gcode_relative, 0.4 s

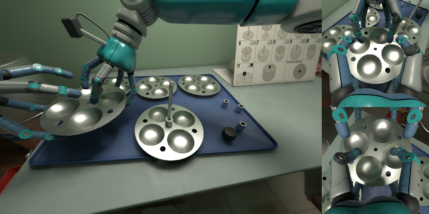R 395 105 100, -32 50 -81, 91 -9 -42, 84, tips 0 -49 124, 49 0 123, 0 49 123, -49 0 123. L 351 174 114, 43 -67 -61, -36 -75 56, 114, tips 0 64 123, 64 0 123, 0 -64 123, -65 0 123. Base. Head -6 42. Camera 160 -9 258, 74 -8 -67, -10 -99 0

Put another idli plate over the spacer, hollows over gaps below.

T1 G91 G1 X-3.9 Y-2.5 Z42.7 A-0.1 B0.2 C-6.0 S84.1
T2 G91 G1 X2.7 Y1.4 Z41.0 A0.0 B0.1 C-6.0 S113.5
